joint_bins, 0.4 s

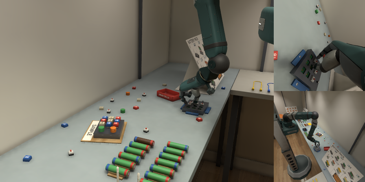R joints 32 77 124 -65 -38, 380 -212 34, -2 -43 -90, 100 -5 0, 11, tips 15 28 124, 15 66 126, 7 43 72. Torso joints 848. Base. Camera 163 833 426, 39 -87 -31, -91 -41 1

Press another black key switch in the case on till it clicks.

129 123 132 128 133 32 128 128 128 128 128 128 128 128 129 128 128 128 128
